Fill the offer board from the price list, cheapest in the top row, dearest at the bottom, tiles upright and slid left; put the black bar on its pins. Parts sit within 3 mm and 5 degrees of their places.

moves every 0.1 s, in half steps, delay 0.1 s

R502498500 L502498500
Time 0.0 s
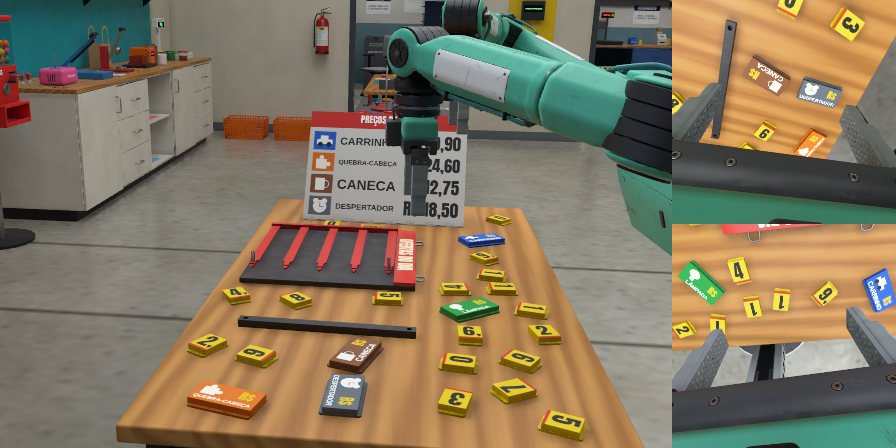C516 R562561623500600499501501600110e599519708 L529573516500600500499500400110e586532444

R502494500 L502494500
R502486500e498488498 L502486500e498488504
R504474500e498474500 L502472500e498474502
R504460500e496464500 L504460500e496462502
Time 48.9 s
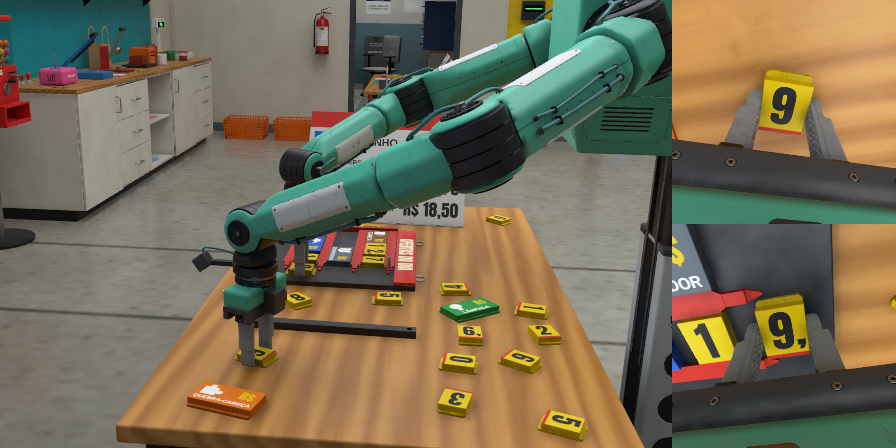C516 R484635615500600500490500400049e544554686 L470639520500600500547500588040e545544481

R510498581 L502464504
R508486561 L504446506500504500490
R506466527 L507440515500512500500
R510448507500496500500 L506442529500524500500
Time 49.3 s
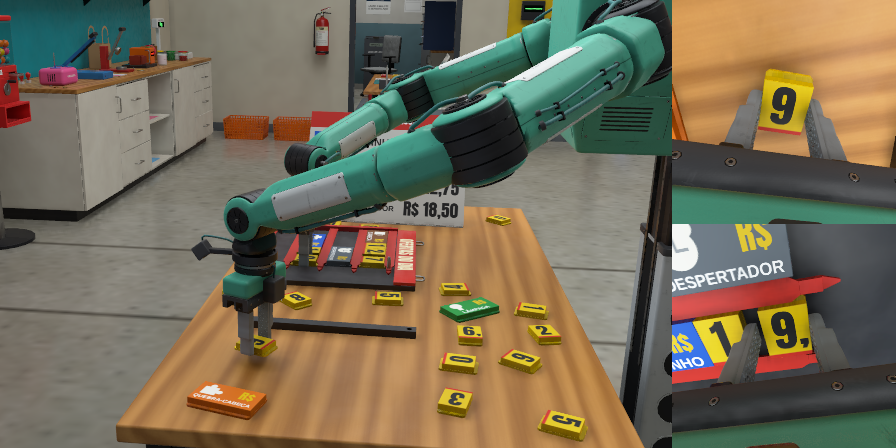C516 R486633629500600500490500400045e546552697 L470631521500600500549501587039e546540479

R521440512500488500500 L509454545500538498500
R538448531500476498513 L512466561500552498500
R559470548500464498500 L513480575500560500500e474492526
R580488562500452498500 L512488579500564500500
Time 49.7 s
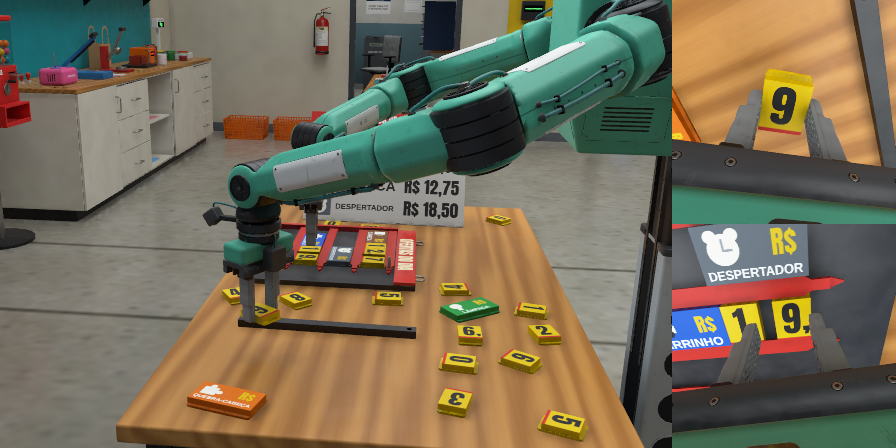C516 R491622633500600500503500400055e548547708 L471623531500600500573500568039e543537481

R593494571500442498500 L514492579500566500500
R599496577500438498500 L514496577500566500500
R603498578500436498500 L514498577502566500500
R603498578500436498500 L514498579502566500500
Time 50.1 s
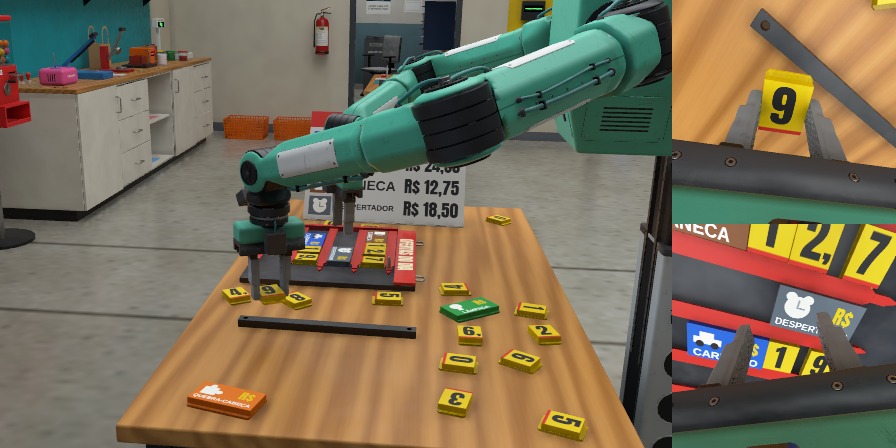C516 R511621648500600500544501410058e559544729 L474622548500600500597500525039e538538488

R603496578500436498500 L512498579500566500500
R601496578500436498500 L512498577500566500500
R603498578500436498500e577468576 L514498577500566500500
R601498578500436498500e581468570 L514500577500566502500
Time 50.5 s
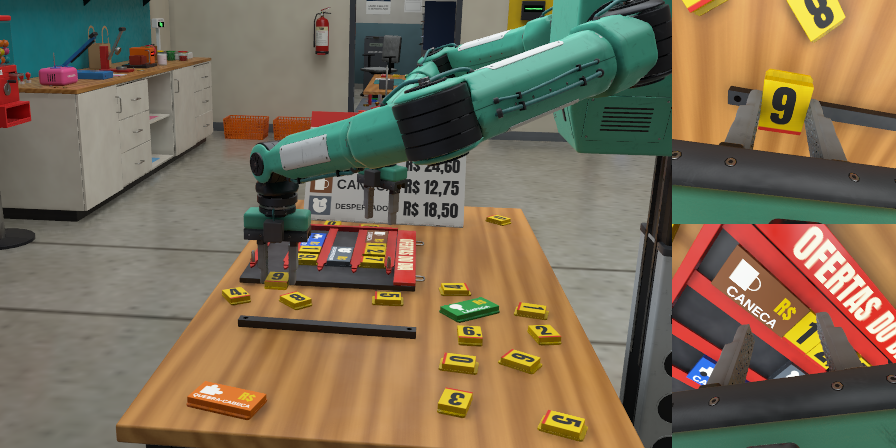C516 R532621665499600500581501441058e575538746 L476622565501600500597499476039e532539497

R601496576500436498500e589470567 L512500577500566502500
R603498576500436498500e596470561 L513500575500566500500
R601496576500438498500e602464558 L513500575500566500500
R601496576500438498500 L515502575502566500500
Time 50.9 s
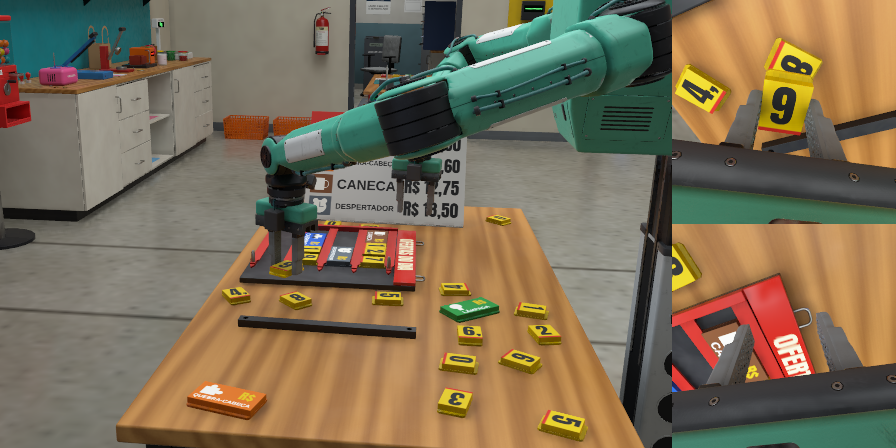C516 R553620681499600500599501485058e597531760 L479622581500600500573500432039e527539509

R601496576500436498500 L512502577502566500500
R603496576500436498500 L513504575500566500500
R601496576500436498500 L515504575500566500500
R595496569500440498500 L513504569500562500500
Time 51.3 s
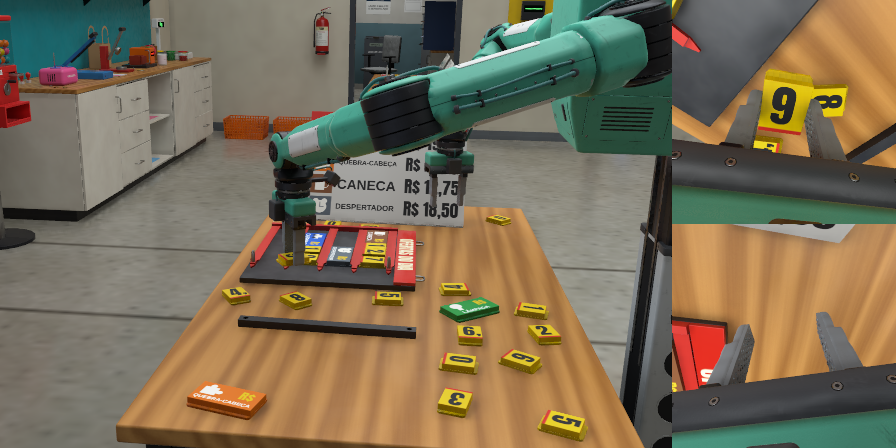C516 R575619698500600499595501531058e626523768 L481623598500600500532500405039e523540522

R584496560502448500500 L512504561500556502500
R565496545502458500500 L509502547502544502500
R546498531500470498500 L506502531502530500500
R527498518500484498500 L503502516500518500500
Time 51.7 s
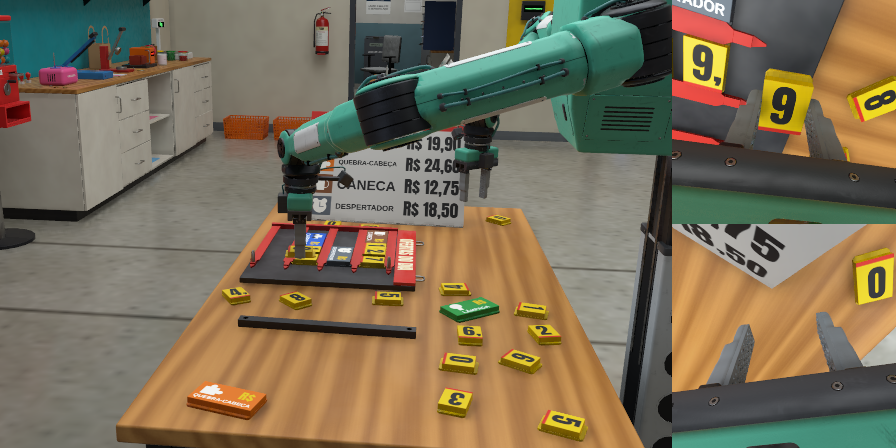C516 R591619710499600500578501563058e648517768 L483624611500600500495500400039e521541531

L502500506
hold
R502498498
hold
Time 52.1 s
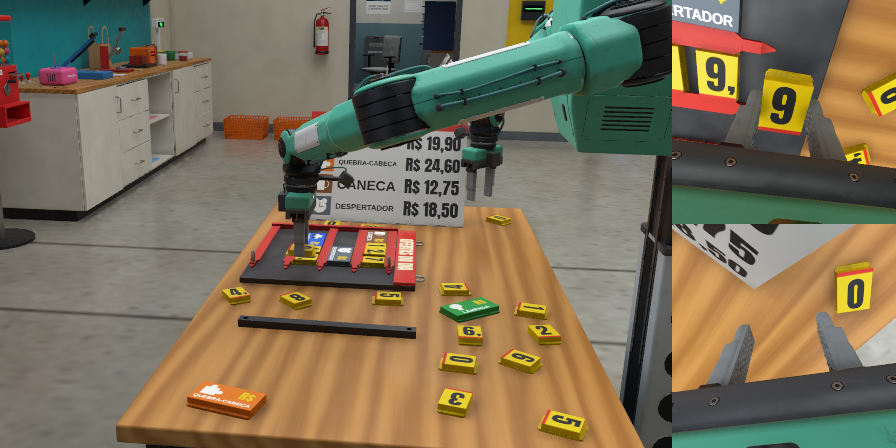C516 R593619712500600500575500566058e650516768 L483625612500600500490500401039e521541532

R502498498500498500500
hold
L500498494
R502498496
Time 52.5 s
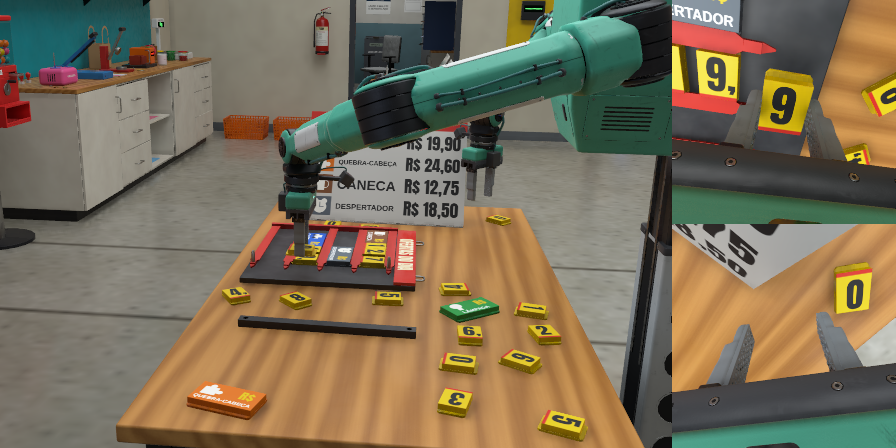C516 R593619712500600500574500567058e650516768 L483625612500600500490500401039e521541532

L502498494
hold
hold
R542512529 L500520500
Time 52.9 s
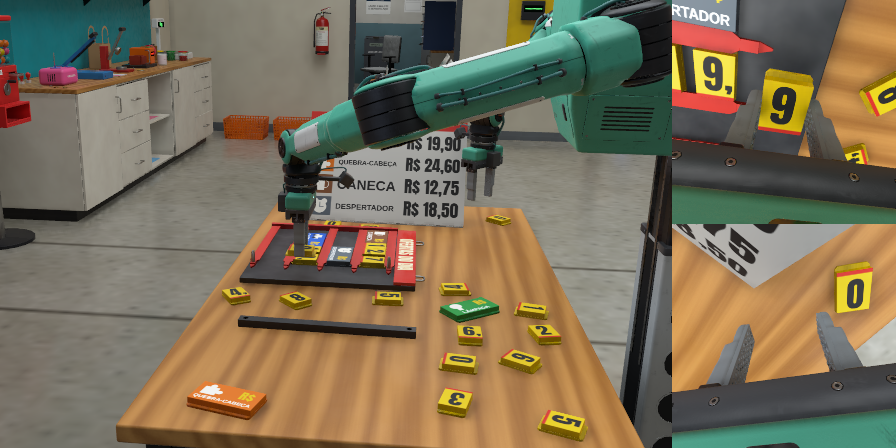C516 R593619712500600500574500567058e650516768 L483625612500600500490500401039e521541531

R578524560e594466481 L500538500
R589526565e596464473 L504542498
R574524552e566474477 L504534498
R544516529 L500526496
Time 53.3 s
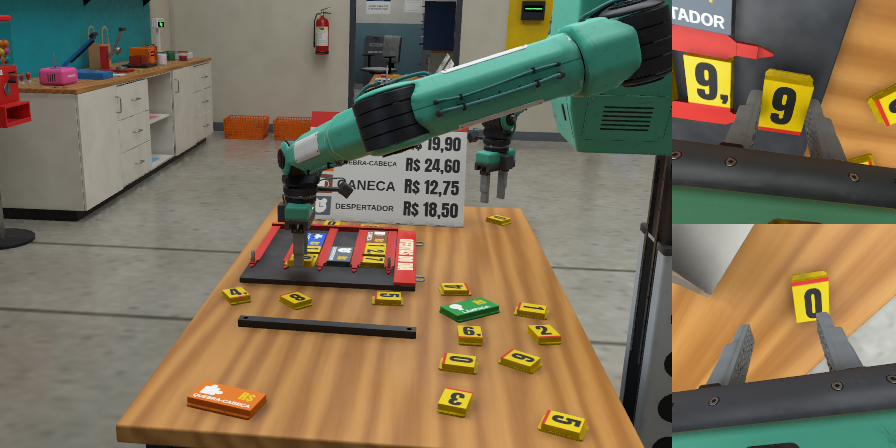C516 R607624723500600500574500567058e669509763 L483632612500600499490499401039e522545534

L498516498
R500498500 L500508506
L503500518500502500510
L509496543500502500506
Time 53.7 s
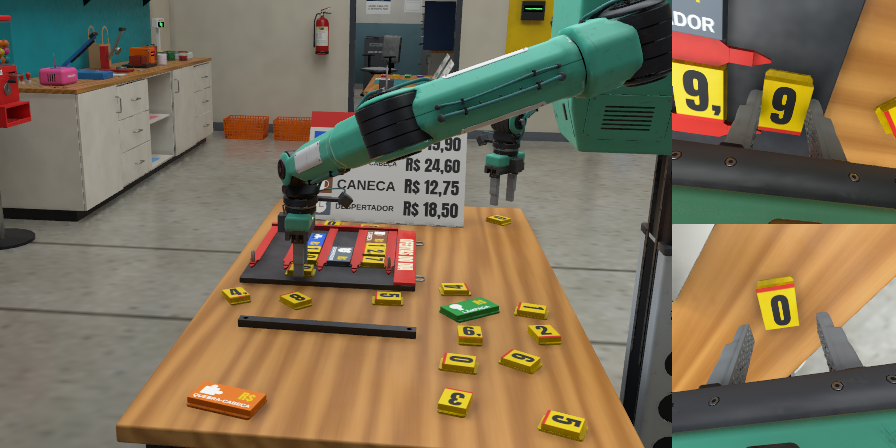C516 R610625726500600500574500567058e670508762 L483635613500600500490500401043e522547536

L511496563
L511498575
L509496571
L505478540
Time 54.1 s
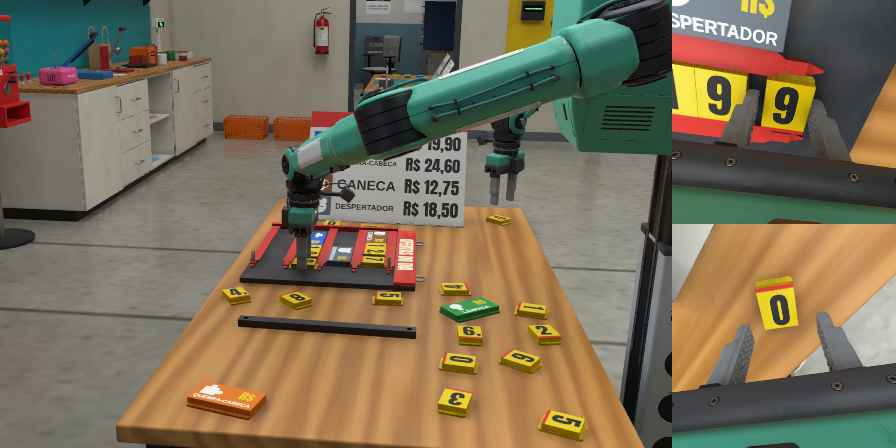C516 R611625726500600500574500567058e670508762 L485635627500600499489499401045e523548550

L502456506
L500440478502496500500
L497440462502490500540
L493460437500484500540
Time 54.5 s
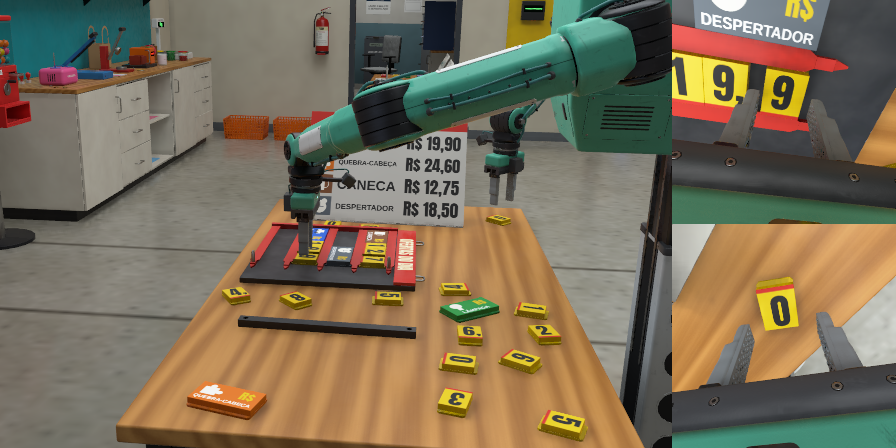C516 R611625726500600500574500567058e670508762 L484624626500600500492500400058e521542544

L488480417500478500540
L486492397500472500531
L482496384500470500500
L483496376500468500500
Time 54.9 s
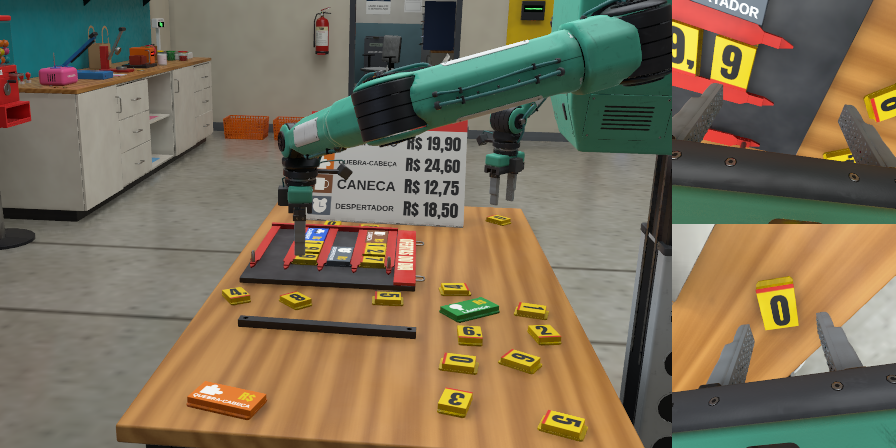C516 R610625726500600500574500567058e670508762 L482622609500600500509500400110e522540526

L483496376500468498500
L483498378500468498500
L485500379500468500500
L485500379500468500500
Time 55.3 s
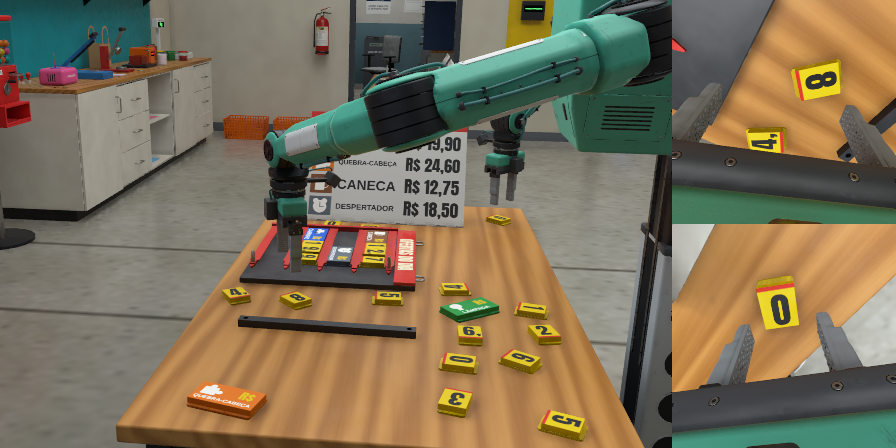C516 R611625726500600500574500567058e670508762 L477622580500600500535500406110e527538506

L483500378500468500500
L483500378500466500500e531486436
L483500378500466500500
L483500378500468500500
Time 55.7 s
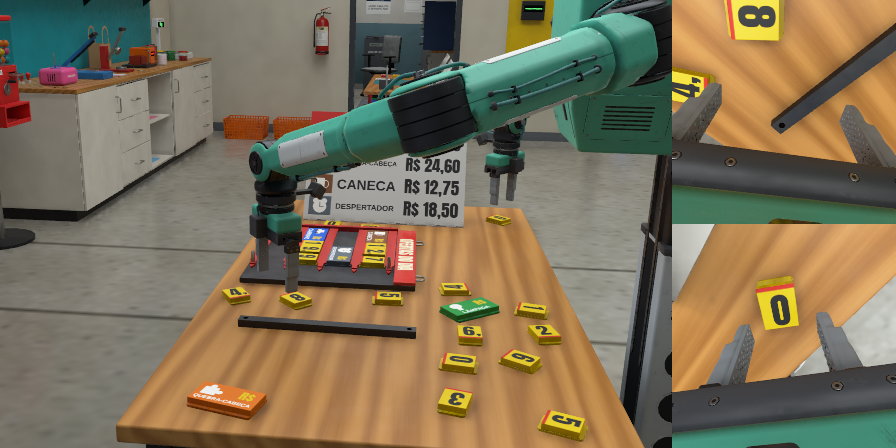C516 R611625726500600500574500567058e670508762 L473622554500600500557500418110e535535491

L483502378500468500500
L483502378498468500500
L483502378498468500500
L483504378500468500500
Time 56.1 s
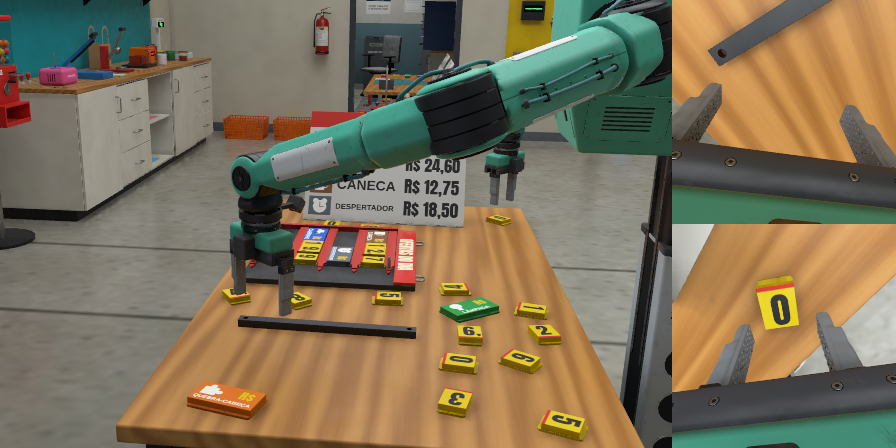C516 R611625726500600500574500567058e670508762 L469623531500600500573500432110e542534481

L483504378500468500500
L483504380500468500500
L485506383500468500500
L486506393500470502500
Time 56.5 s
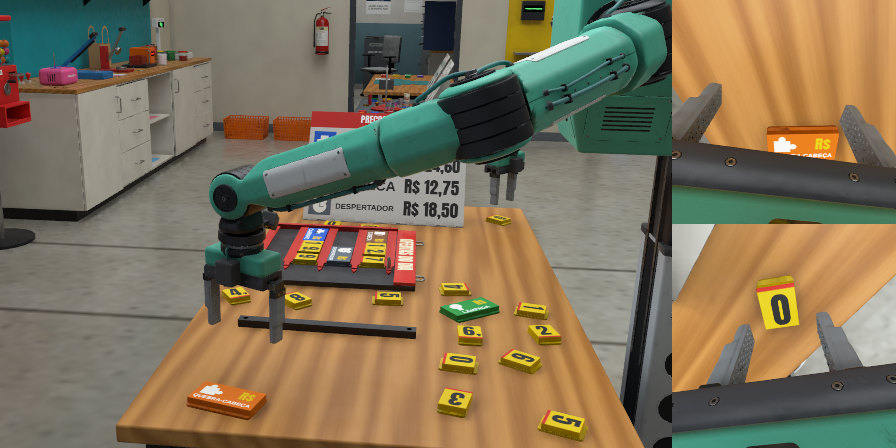C516 R611625726500600500574500567058e670508762 L465624505501600500587500451110e547535476

L487504411498476502500
L491502435498482500500
R502500500 L497502458500488500500
L499500480
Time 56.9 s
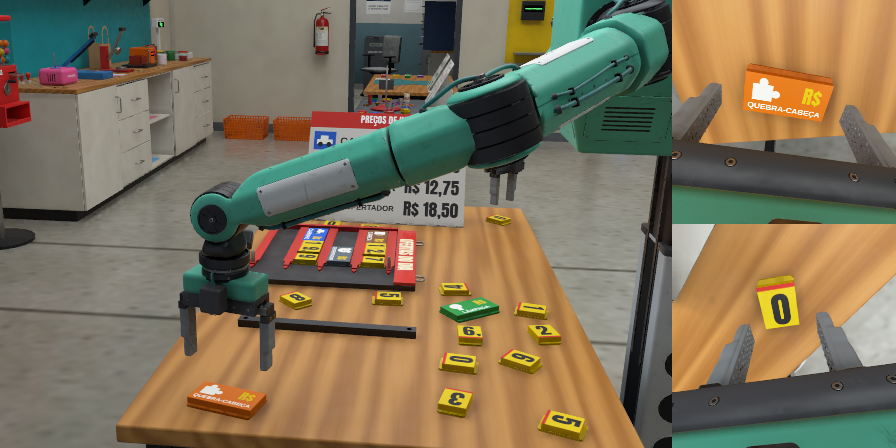C516 R611625726500600500574500567058e670508762 L462625488500600500594500467110e548536475

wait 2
L502498500
hold
R502500498
L502498502
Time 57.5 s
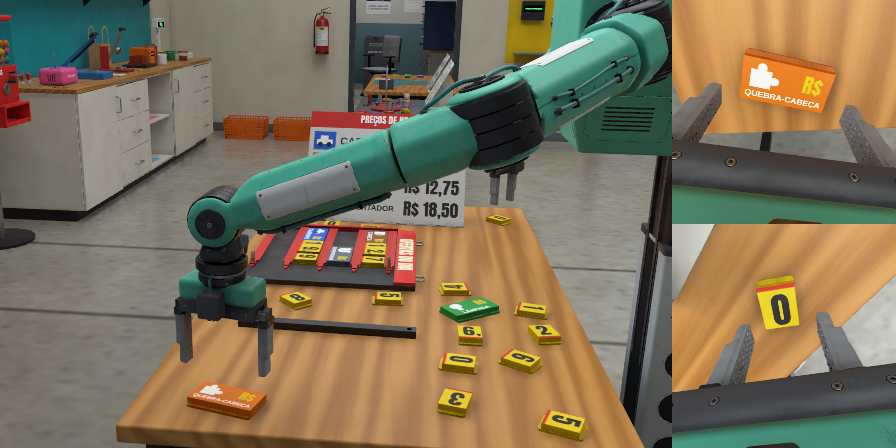C516 R611625726500600500574500567058e670509762 L462625486500600500595500468110e548536475

hold
hold
hold
R496526500500502500500 L504526496500504500500e491508511
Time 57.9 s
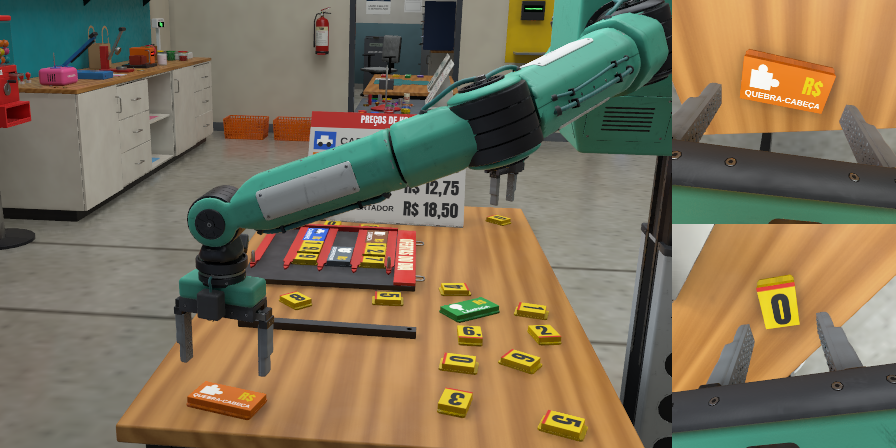C516 R611625725500600500574500567058e670509762 L462625487500600500595500468110e548536475

R492552499500504500500e430520523 L504554494500508500500
R492560501500504500500e424520524 L502562496
R496550500 L502550498
R500528500 L504528500
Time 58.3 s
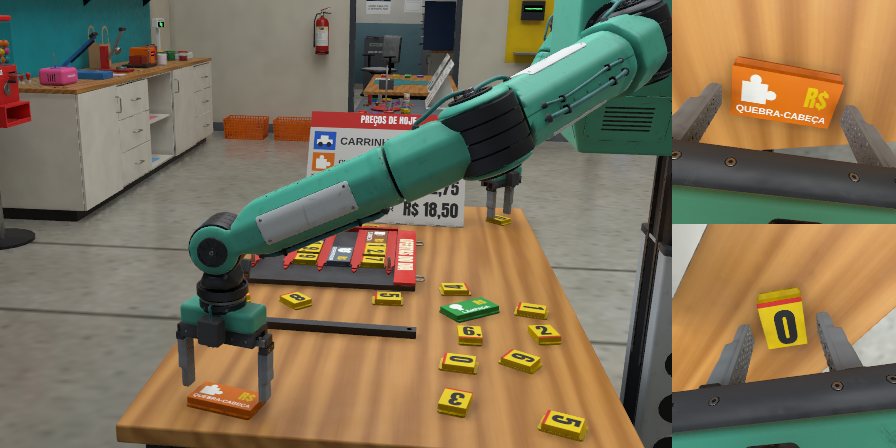C516 R609638725500600500576500565058e657513766 L462638486501600500593499464110e546541479

R504510500502500500474 L506510498500500502482
R504500500
hold
hold
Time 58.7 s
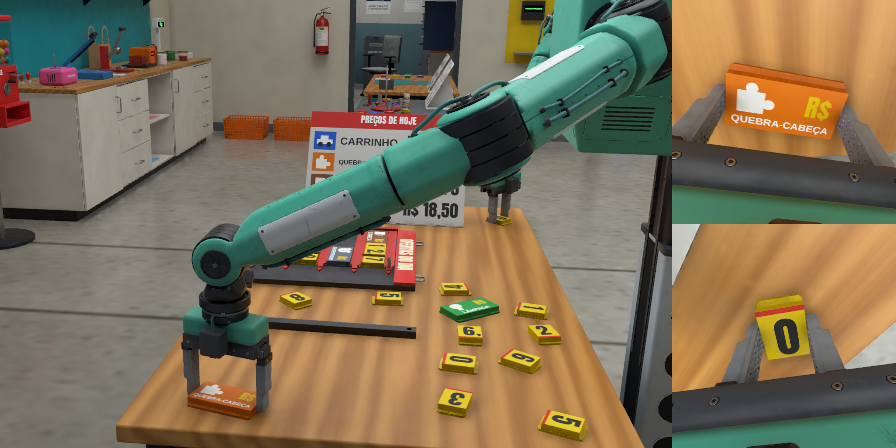C516 R609638725500600500576499565039e655514767 L463638486500600500593500464100e546542479

R500500500
L500498500500500500490
R502496500500500500490 L502496500
R502478500 L502478500
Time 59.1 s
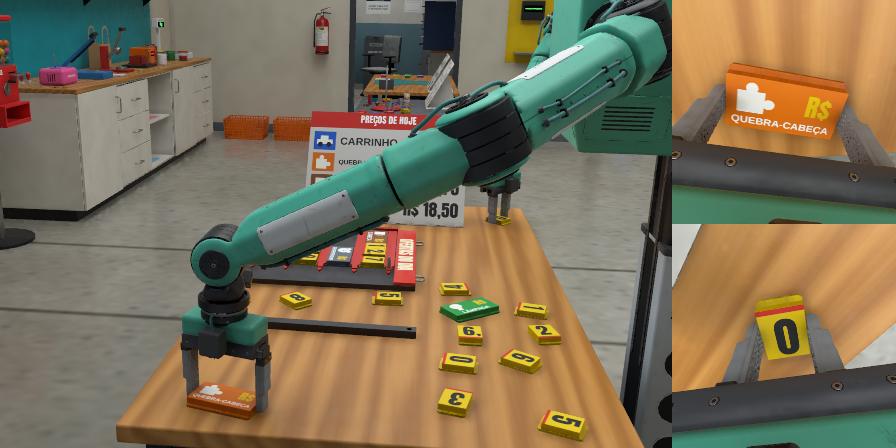C516 R609638726501600500576499565039e655514767 L463638486500600500593500464099e546542480

R500458496 L502456502500502500500
R495444486500498502500 L503440514500506500500
R486440471500494502500 L504438532500510500500
R470448450500490500500 L502446558500518500500
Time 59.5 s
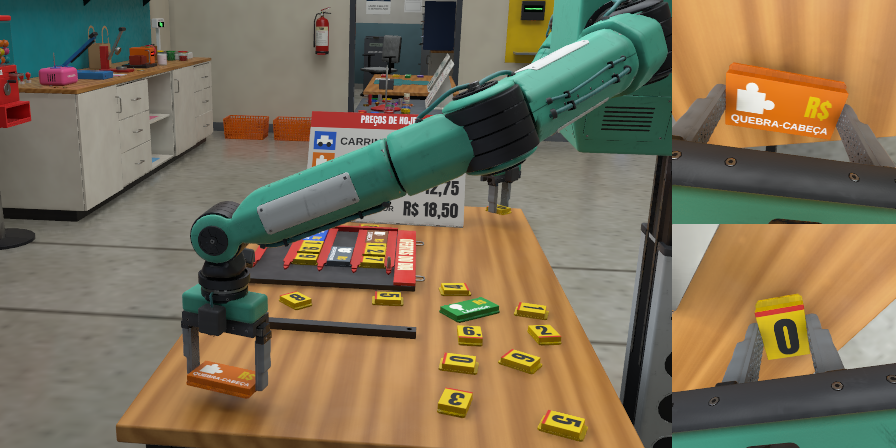C516 R607627722500600500575500566039e662510765 L463628489500600500592500460099e548536476

R455462431500484500500 L502460582500526500500
R440478415500480500500 L502478606500532498500
R433488407500478500500 L501488618500536498500
R427494404498478500500 L503494623500538500500
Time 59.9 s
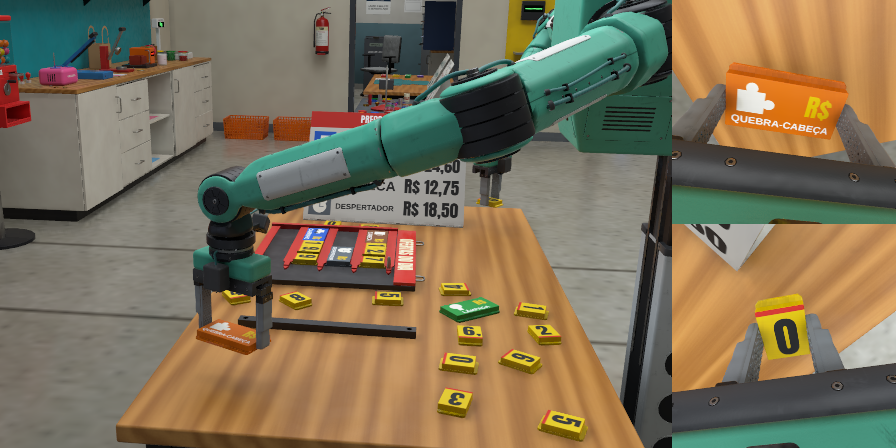C516 R595622705500600501565500576039e644519768 L463622510500600500580500441099e544534479

R425494404498478500500 L505496623500538500500e463500543
R421494406500478500500 L505496623500538500500
R418496410500478500500 L503496623502538500500
R414496413500478502500 L505500621502538500500
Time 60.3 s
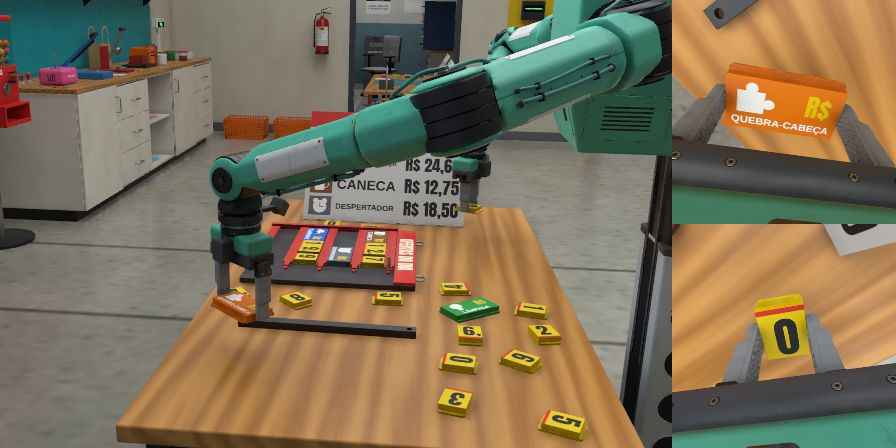C516 R578621685501600500552500586039e611532765 L463622537500600500560500420099e537535489

R412496415500478502500e361528448 L505500623500538500500
R410494419500478500500e370520440 L505500623500538500500
R405494423500478500500e384518435 L503500623500538500500
R403496427500478500500e397512434 L503502623500538500500
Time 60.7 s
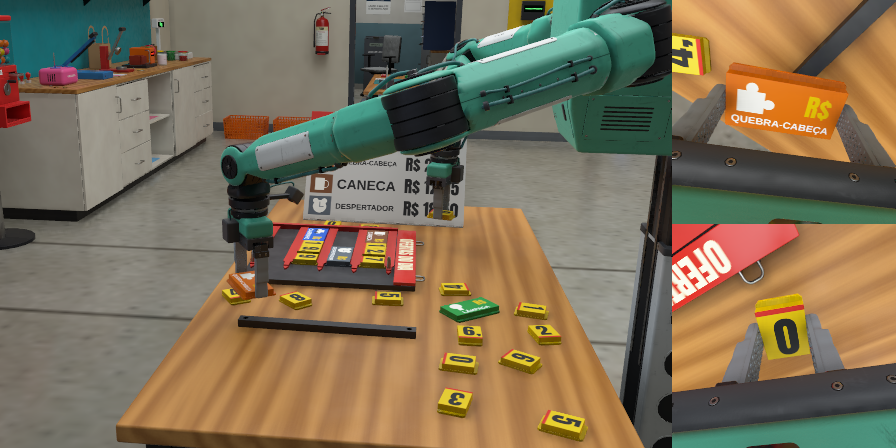C516 R558620668501600500537500593039e584537753 L464623563501600500535499406099e529537503

R401496431500476502500e405504431 L503500623502538502500
R399494434498476502500 L505502623502538502500
R400494439498478502500 L503504619500538500500
R410494447500482502500 L504504609500534500500
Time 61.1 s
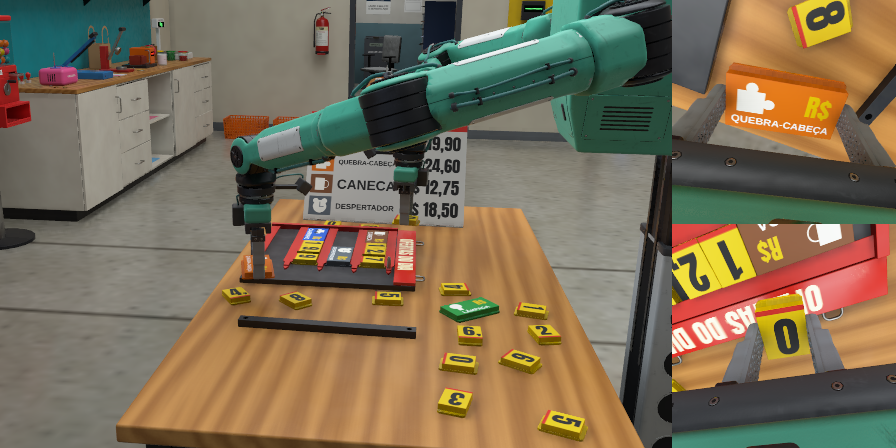C516 R536620654500600500520500598039e565538738 L464624590501600500507500400099e522539523

R421496458500484500500 L503504592500528502500
R442496470500488500500 L505502567500520502500
R463496479500492502500 L505500542500514500500
R485496489 L503498520502508500500
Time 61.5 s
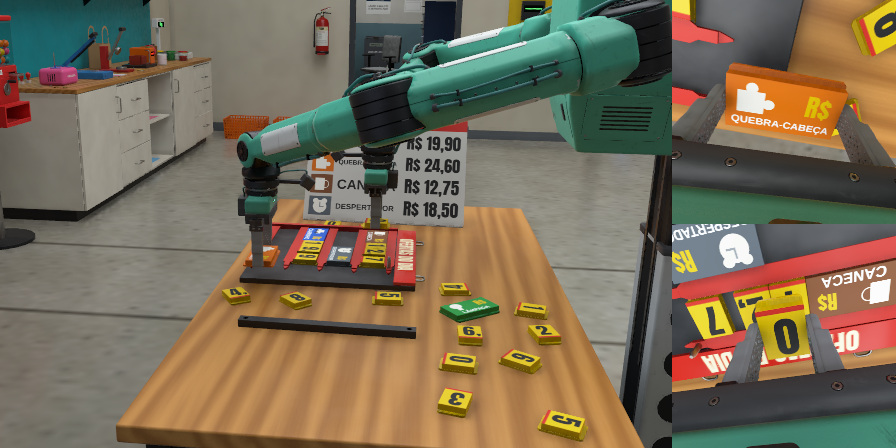C516 R522619646500600500511500599039e557538729 L464625606500600500490500401099e521541536

R496496496
hold
hold
L504518498
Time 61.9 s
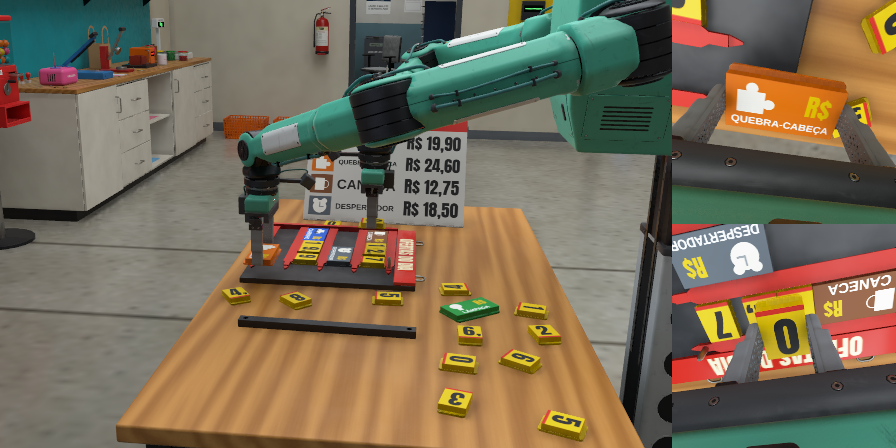C516 R521619646500600500511500599039e557538729 L464625606500600500489500401099e521541537

L504536498
L504542498
L502534498
L502524498
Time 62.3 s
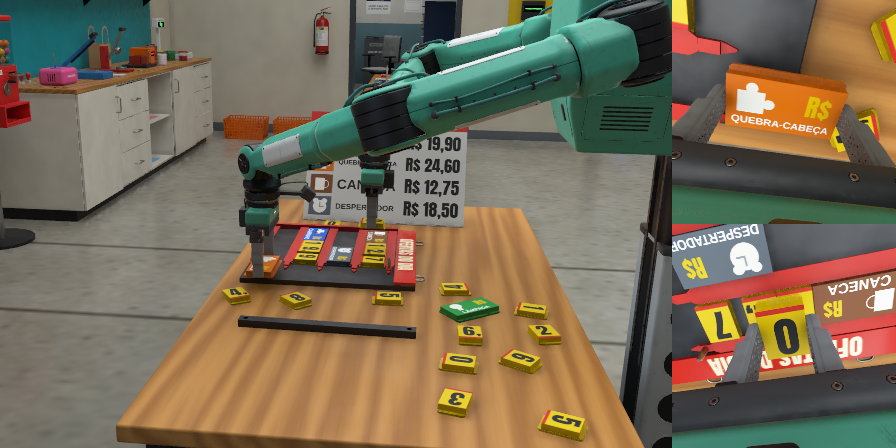C516 R521619646500600500511500599039e557538729 L464634606500600500490500401099e522545539

L504514500
L504504506
L505498516500500500510
L505496540500500500506
